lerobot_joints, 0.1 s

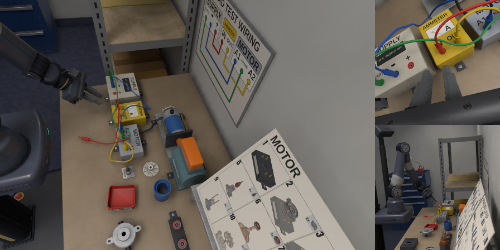R joints -45 24 133 79 -33 -26, 370 145 105, 68 -8 -73, -21 -97 -9, 20. Torso joints 541. Base. Camera 430 -483 765, 28 53 -80, 94 -31 12
{"j1.pos": -45.4, "j2.pos": 24.4, "j3.pos": 132.7, "j4.pos": 79.3, "j5.pos": -33.0, "j6.pos": -26.4, "grip.pos": 18, "t1.pos": 540.9, "forward.pos": 0.0, "left.pos": 0.0, "turn_left.pos": 0.0}

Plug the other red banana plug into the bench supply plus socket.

{"j1.pos": -37.1, "j2.pos": 22.8, "j3.pos": 133.8, "j4.pos": 69.9, "j5.pos": -18.8, "j6.pos": -20.3, "grip.pos": 18, "t1.pos": 541.0, "forward.pos": 0.1, "left.pos": -0.1, "turn_left.pos": 0.0}
